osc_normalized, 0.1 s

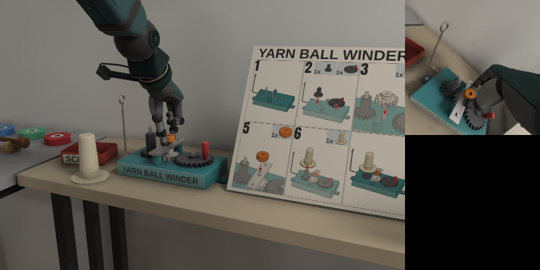R 652 -126 823, 0 0 -100, 97 -23 0, 12, tips 14 29 125, 16 67 125, 7 45 70. Base. Camera -150 -388 1062, 94 22 -27, 22 -97 -2

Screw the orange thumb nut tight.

[0.000, 0.000, 0.000, 0.000, 0.000, 0.000, 0.64, -0.002, -0.019, -0.006, -0.003, 0.020, -0.006, 0.000, 0.000, 0.000, 0.000, 0.000, 0.000]
